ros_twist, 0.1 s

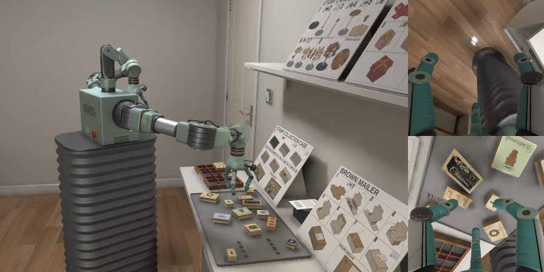R 385 -476 897, -1 -2 -100, -92 40 0, 75, tips 0 -46 146, 40 22 147, -39 23 147. L 303 330 1114, 0 0 -100, 76 -65 0, 142, tips 0 82 147, 71 -41 147, -71 -41 147. Base. Camera -599 -1587 1507, 57 78 -25, 81 -58 2

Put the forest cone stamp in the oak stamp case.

right_twist: {linear: {x: -0.111, y: -0.197, z: -0.026}, angular: {x: 0.04, y: 0.00, z: 0.39}}
right_gripper: {position: 0.076}
right_thumb: {thumb_x: 0.000, thumb_y: 0.000, thumb_z: 0.000}
right_index: {index_x: 0.000, index_y: 0.000, index_z: 0.000}
right_middle: {middle_x: 0.000, middle_y: 0.000, middle_z: 0.000}
left_twist: {linear: {x: 0.000, y: 0.000, z: 0.000}, angular: {x: 0.00, y: 0.00, z: 0.00}}
left_gripper: {position: 0.142}
left_thumb: {thumb_x: 0.000, thumb_y: 0.000, thumb_z: 0.000}
left_index: {index_x: 0.000, index_y: 0.000, index_z: 0.000}
left_middle: {middle_x: 0.000, middle_y: 0.000, middle_z: 0.000}
cmd_vel: {linear: {x: 0.000, y: 0.000}, angular: {z: 0.00}}
